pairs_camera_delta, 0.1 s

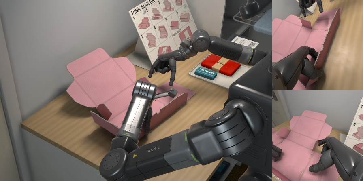R 100 -48 1674, -30 94 17, -81 -35 46, 58, tips 15 -3 125, 15 97 125, 6 43 74, -10 40 66, -22 39 60. L 35 135 1541, 6 90 43, 17 42 -89, 41, tips 15 -19 124, 24 -76 125, 7 -75 125, -10 -40 66, -21 -39 60. Base. Camera 1044, 0 -81 -59

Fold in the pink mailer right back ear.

R: position x=-9 y=-21 z=-17 rotation rx=-3.4 ry=+3.1 rz=+2.6 grip=+4 thumb thumb_x=+0 thumb_y=-3 thumb_z=+0 index index_x=+0 index_y=+3 index_z=+0 middle middle_x=+0 middle_y=+0 middle_z=+0 ring ring_x=+0 ring_y=+0 ring_z=+0 little little_x=+1 little_y=+0 little_z=+0 | L: position x=+1 y=+10 z=+5 rotation rx=-1.2 ry=+0.3 rz=-0.3 grip=+10 thumb thumb_x=+0 thumb_y=+0 thumb_z=+0 index index_x=+2 index_y=-9 index_z=+1 middle middle_x=-1 middle_y=-10 middle_z=+2 ring ring_x=+0 ring_y=+0 ring_z=+0 little little_x=+0 little_y=+0 little_z=+0 | base forward=+0 left=+0 turn_left=+0.0
